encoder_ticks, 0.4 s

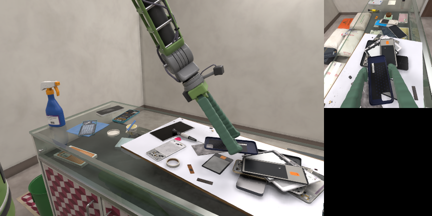R joints 22 60 88 104 -28 120, 700 -407 90, 18 -56 -81, -96 -29 -1, 74. Torso joints 97. Camera 95 -535 421, 78 52 -35, 55 -84 -2
2297,2732,3051,3226,1735,3416,74,97

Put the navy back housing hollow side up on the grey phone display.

2379,2787,2930,3315,1715,3290,71,97
